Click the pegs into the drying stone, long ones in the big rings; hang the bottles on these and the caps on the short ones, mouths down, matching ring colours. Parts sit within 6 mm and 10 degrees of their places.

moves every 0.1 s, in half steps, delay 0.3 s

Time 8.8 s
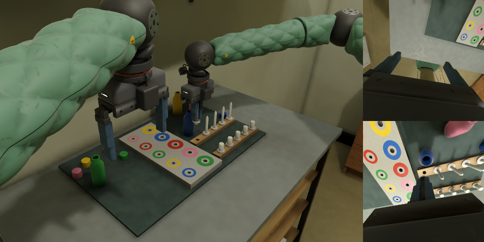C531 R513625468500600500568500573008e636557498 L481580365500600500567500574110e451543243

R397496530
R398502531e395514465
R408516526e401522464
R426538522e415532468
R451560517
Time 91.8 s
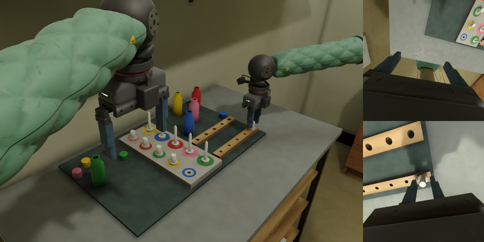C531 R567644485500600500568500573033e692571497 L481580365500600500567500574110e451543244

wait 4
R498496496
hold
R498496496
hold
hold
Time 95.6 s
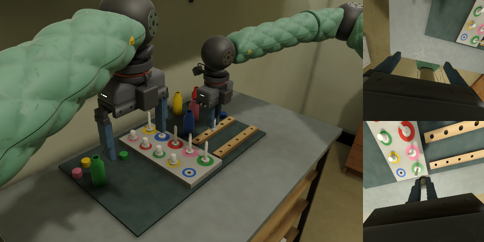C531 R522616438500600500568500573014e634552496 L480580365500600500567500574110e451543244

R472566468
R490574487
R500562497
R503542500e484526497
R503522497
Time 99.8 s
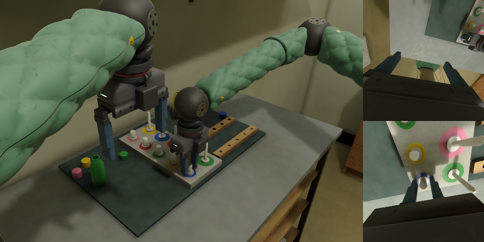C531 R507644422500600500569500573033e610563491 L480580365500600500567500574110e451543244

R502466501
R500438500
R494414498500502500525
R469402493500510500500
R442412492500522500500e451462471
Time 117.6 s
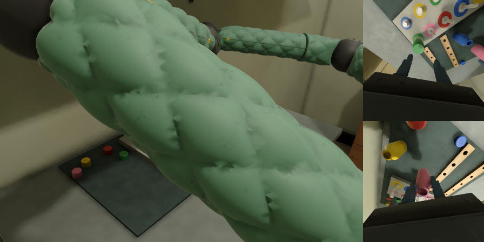C531 R515621499486597481599514499036e647581501 L519607439514598512500488599058e471509321

R507456475471504520500 L497474526525492469500e455576477
R508458478471504520500 L496474525525492469500e459576480
R509458479471504520500 L493472525525494469500e459584480
R509458479471504520500 L493474525525494469500e461594484
R508456478468506521500 L493474525526494467500e464596487
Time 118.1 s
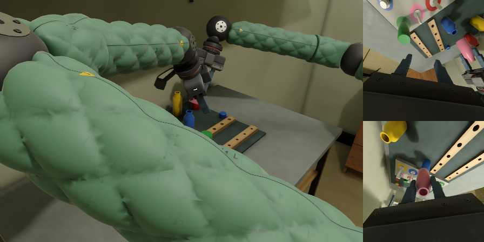C531 R516611493468585458595530489036e657585502 L518601447539586534488469594058e459525311

R506456479469506519500 L493472525526494467500
R506454479471504520500 L493470525526494467500
R509454479471504520500 L494472523526494467500
R511454480471504520500 L493472525526494467500
R509452479471504520500 L491470524526494467500
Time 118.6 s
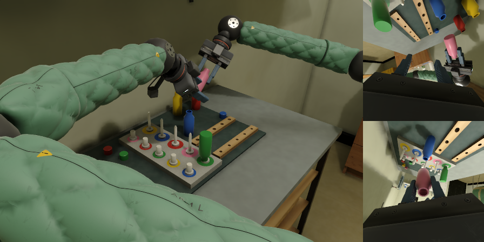C531 R518600489452564440587542475036e666591501 L516594454558562553472455585058e450544304

R508454481471504520500 L491468524525494469500
R508452481470504522500 L491470524526492467500
R509452482470504522500 L491468524526492467500
R509454482471506520500e511534493 L490470522526494467500
R510456485472504519500e508530493 L489468520525494469500
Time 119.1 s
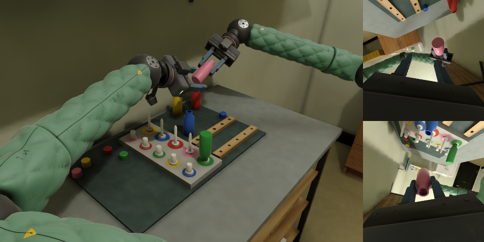C531 R520589484440538429578549460036e673598500 L514587461568531567454448572058e445570302

R508466486478504515500 L492474517523494472500
R506474489486502512500 L493478512518496478500
R503484493492502507500 L497486507511498486500
R502488494495500503500 L499488502506498492500
hold
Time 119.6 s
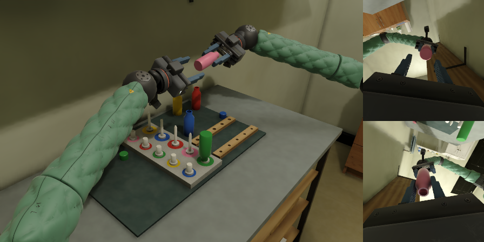C531 R522580481433511426568550446036e679605498 L511581467568499574436449558058e446598304

hold
hold
hold
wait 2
L509496508
L519494518e508502535
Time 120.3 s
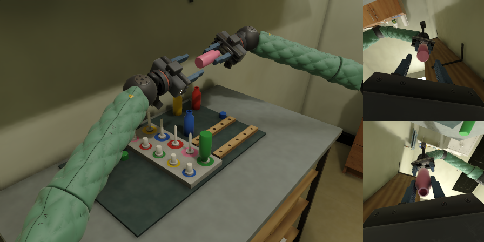C531 R523578481433507426567550444036e680606497 L511579468567493574433451556058e448606305

L535492533e513502551
L542492541e515500558
R500496497 L537492537e516502557
L524492524502500501500e513504541
L512494510e510506529
L506496502e506506515
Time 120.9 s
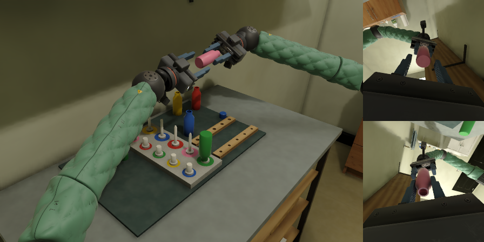C531 R523578481433507426567550444036e680607497 L517579474567493574433451556058e449605313

Le506508512
hold
L500496497500500500475
hold
hold
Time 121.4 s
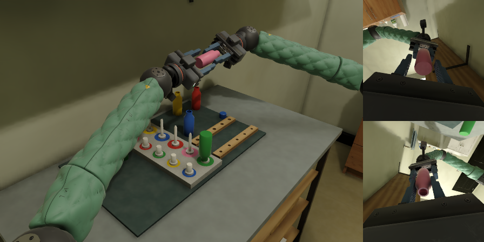C531 R523578481433507426567550444036e680606497 L520578478567493574433450556058e450604317

hold
R501496496500500500518
hold
hold
hold
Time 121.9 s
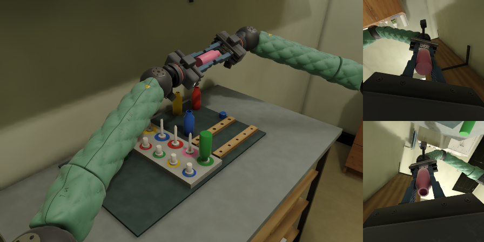C531 R523578481433507426567550444035e680606497 L521578478567493574434450556035e450604317

R501496498 L501498496
R508496506 L494498488
R517496517 L485500478
R529498534506498499500 L476504466494502508500
R534502547512494497505 L474510456487504516500
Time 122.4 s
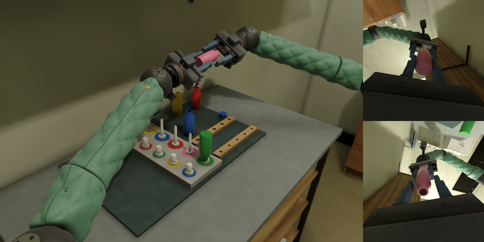C531 R523578481433507426567549444053e680606497 L520579478567493574434450556036e450604317

R518510545522490492500 L481512459483506525500
R495522532530486491500 L491520467479506527500e487400484
R478528521534484489500 L494518475476506530500
R473530517534484489500 L495518478476506530500
R473526514534484489500 L499518479476506530500
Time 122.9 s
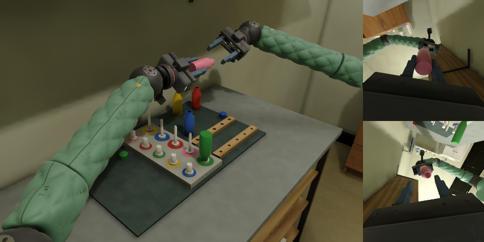C531 R528580491437517424571553453059e682604497 L515582470569508572441448562036e447594309

R473528514536484488500e427474508 L499518479476506530500
R473526514536486488500e428472507 L499516476476506530500
R475526516536486490500e429474505 L498516478476506530500
R475528516536484490500e429476502 L498516478477506532500
R475528518534484489500e428474501 L498518478477506532500
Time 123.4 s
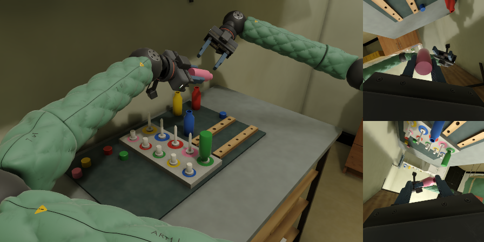C531 R522588496451545426581555480058e667598500 L514587465566539564458449575036e446566307

R474526520536484488500 L496516476476506530500
R472526519537484489500 L494516475476506530500
R472526519536484490500 L494514475476506530500e531436535
R475524518534486489500 L494514475476506530500e534436537
R475524518534486489500 L496514476476506530500
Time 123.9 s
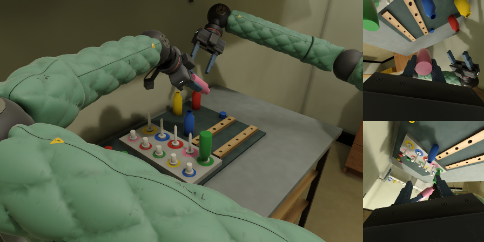C531 R515596502467571438587549509058e653590501 L513593460555567549475457587036e451544309

R474522520536484490500 L494514475476506530500
R474524520536484490500 L494514475476506530500
R473524522534484489500 L494514475476506530500
R473524522536484488500 L494512475478506531500e541456548
R474522523534486489500 L492512475479506529500e541460548
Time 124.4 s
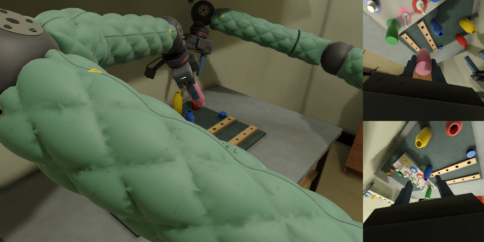C531 R508604508481589458588534534058e640584500 L511597454537588531489471595036e460526315

R473524522536484490500 L493512474476506530500e544462551
R474528523536484490500 L493518474476506530500e543472555
R478540518530488491500 L495528478479506527500e536484554
R480548515523490493500 L494536482484504520500e528496551
R488544508514494496500 L496536489490502512500e513510541
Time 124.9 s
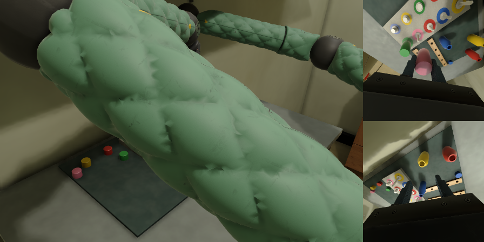C531 R501611514495599485584512553058e628578498 L509601449513599510500490599036e470512323

R496530502 L498526493e502518530
R500512497503500500500 L499512494
R502504494 L502504494
hold
L501498498
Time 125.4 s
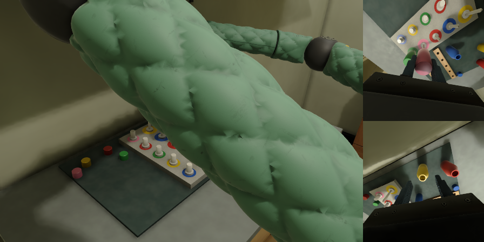C531 R498621518500600499581500559058e623578497 L508610446500600500503500600036e477508331

R500498497
hold
hold
hold
Le488528511
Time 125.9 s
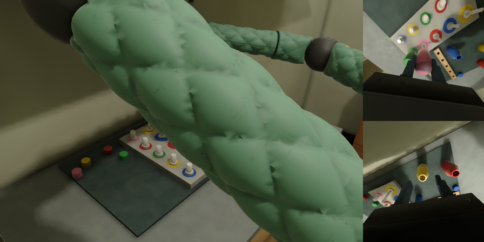C531 R498622517500600500581500559058e623579497 L508610446500600500503500600036e477508331

Le473550509
Le461568507
Le458576507
Le460578509
Le464576510
Le477556512
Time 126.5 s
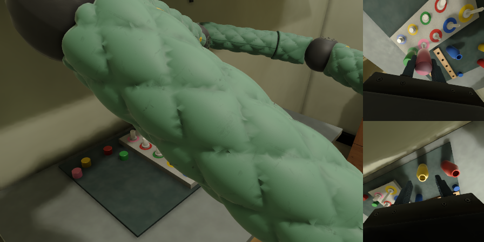C531 R498622517500600500581500559058e623579497 L508610446500600500503500600036e472514330

hold
hold
hold
hold
hold
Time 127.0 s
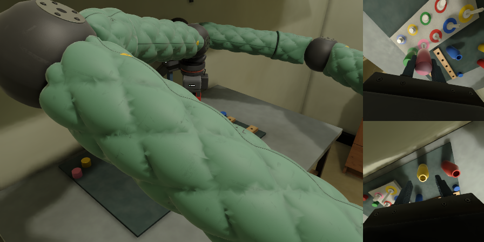C531 R498622517500600500581500559058e623579497 L508610446500600500503500600036e465526330

R500506497 L500510497
R500516497 L500526497
R500534497 L500544497
R498546496 L500554497
R498552496 L501558498
R500544497 L501556498
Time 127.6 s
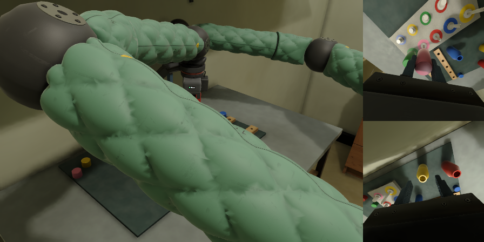C531 R498624517500600500581500559058e623580497 L508613446500600500503500600036e465527330

R500532497 L500548497
R500516497 L500534497e499526520
R501506496 L501518496
R501502496 L503506497
hold
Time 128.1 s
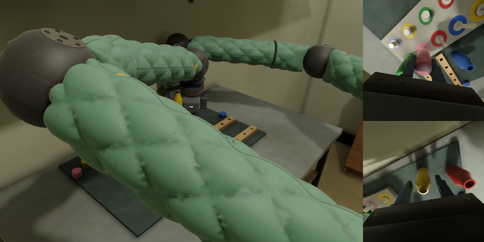C531 R497636517500600500581500559058e623585497 L508628446500600500503500600036e463535333

hold
R500496497500500500475 L500500497500500500517
hold
hold
hold
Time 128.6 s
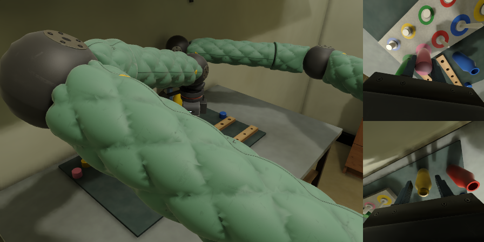C531 R497637517500600500581500559058e623586497 L508630446500600500503500600036e463535334

L500494497
R501484498 L500486497
R503468497499500502500 L500472497
R506448489492504501500 L501450498
R512436479483510502500 L503430500503500497500
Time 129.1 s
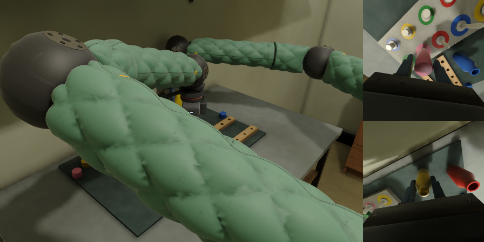C531 R497637517500600500581500559036e623586497 L508630446500600500503500600053e463535334

R517438473473516504500 L503422505510498488500
R521452468468518505500 L502428510516496480505e481514469
R519464467466518504500 L503446512520494475500
R519464467465520502500 L505456517523494472500
R521462468463520504500 L505470517523494472500
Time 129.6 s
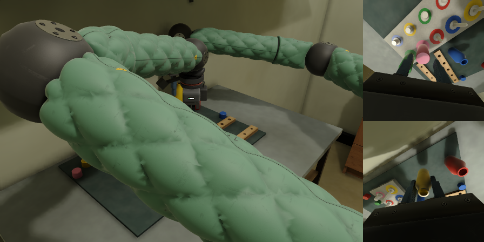C531 R499626514498599489584508553036e625583497 L509618447503600503503497600053e463532330

R521462468465520505500e516520503 L505470517523494472500
R519460467465520505500e516516503 L506472515523494472500
R519460467465520505500 L506472512523494472500
R519462467463520504500 L504472514523494472500
R518462468465518505500 L503470515523494472500
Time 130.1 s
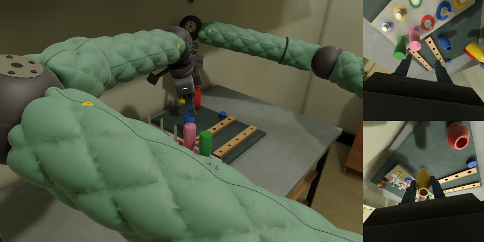C531 R504617506489591461591525533036e633587499 L510608452526594521495479598058e456539320

R519460469465518505500 L503470515523494472500
R519460469463520504500 L503470515524494470500e481568482
R519458469465520502500 L504470514524494470500e484568487
R519458469465520505500 L503468515523494472500
R518458471465520505500 L503468512523494472500
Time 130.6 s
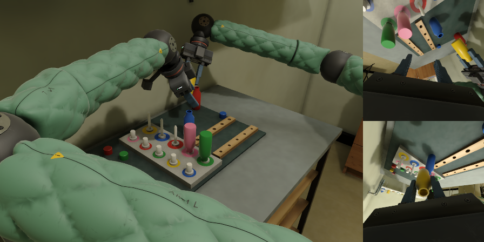C531 R509608499477575438593535508036e642592500 L510601456546579540483464592058e450552312

R518458471465518505500 L502468514523494472500
R517458473465518505500 L500468513523494472500
R517458473465520505500 L502468514523494472500
R520458475463520504500 L500468513523492472500
R518458474465520505500e537524496 L501466511523494472500
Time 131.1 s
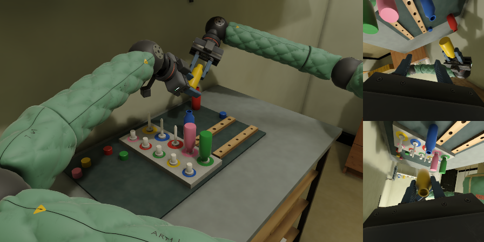C531 R514598492462552424591537480036e654598500 L511593460560556556467453582058e446567306

R518458474465520505500 L500466513524494470500
R518458474465518505500 L500468513523494472500
R519458477465518505500 L498468512523494472500
R518460478466518504500 L500468510521494473500e515594517
R515466481472516503500 L499476507518496478500e515578517
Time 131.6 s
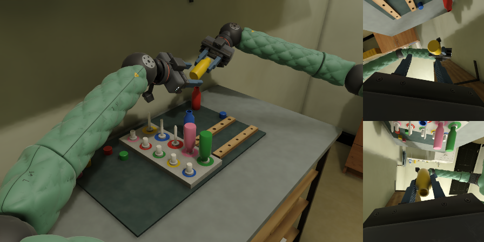C531 R518588486446526420583531454036e667604499 L511585465567528568451449570058e445586305

R511474486479512504500 L499480504513496484500
R506482489488508503500 L499486502509498489500
R503490493493504502500 L501492498
hold
hold
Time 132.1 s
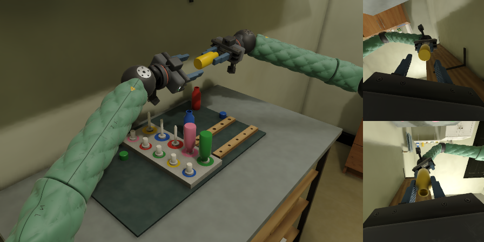C531 R522579481434503425574519436036e679608497 L511579468567503574437450560058e447603306

hold
hold
L509496508
L519496518
R500496497 L533496532
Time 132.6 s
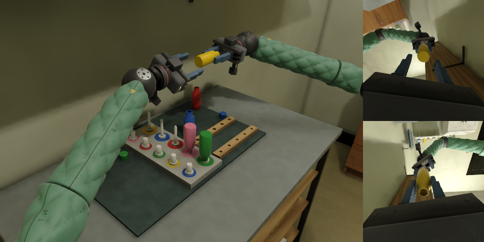C531 R523579481433500426573517434036e680609497 L511579468567501574436450559058e448606306

L540496542
L538496538
L527496524
L512496510
L506496502
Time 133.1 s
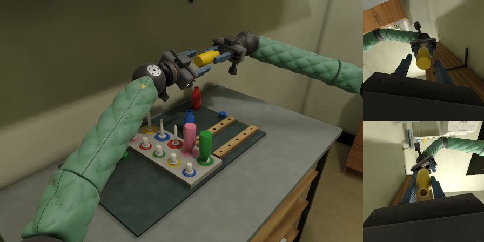C531 R522579481433500426573517434036e680609497 L518579476567501574436450559058e450605314

hold
hold
L501498498500500500475
hold
hold
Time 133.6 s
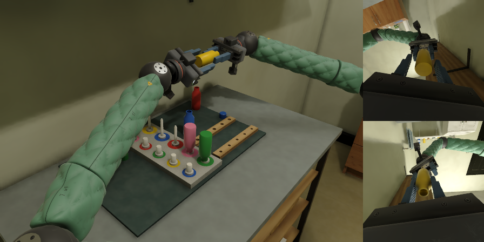C531 R522579481433500426573517434036e680609497 L520578478567501574436450559058e451604318

L501496496
R501496496500500500518
hold
hold
hold
